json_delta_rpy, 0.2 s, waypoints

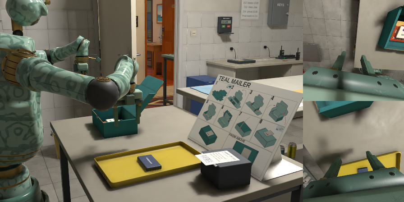R 440 -258 109, 0 1 -100, 100 -7 0, 76. L 404 250 162, -1 0 -100, -17 -98 0, 46. Base. Camera 13 -1315 478, 44 87 -25, 89 -45 0

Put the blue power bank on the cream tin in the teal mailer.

{"right": {"position": {"x": 0.3, "y": -62.6, "z": -5.5}, "rotation": {"roll": 0.0, "pitch": 0.0, "yaw": -0.5}}, "left": {"position": {"x": 0.0, "y": -0.1, "z": 0.0}, "rotation": {"roll": 0.1, "pitch": 0.0, "yaw": 0.0}}, "base": {"forward": 0.0, "left": -0.1, "turn_left": 0.0}}
